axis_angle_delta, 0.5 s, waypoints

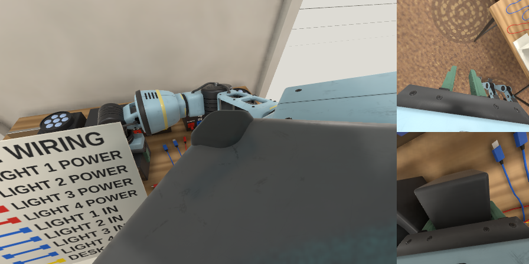R 509 -211 57, 0 -1 -100, -79 -61 1, 80. L 289 570 332, 34 0 -94, -1 -100 0, 30. Base. Head -58 48. Camera 140 -67 566, 36 -57 -74, -85 -53 0

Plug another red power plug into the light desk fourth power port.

right position: 0.0 0.0 -0.2; rotation: -0.48 -0.88 0.06 0.3; gripper: 9.5
left position: 0.0 0.0 0.0
base: 0.0 0.0 0.0
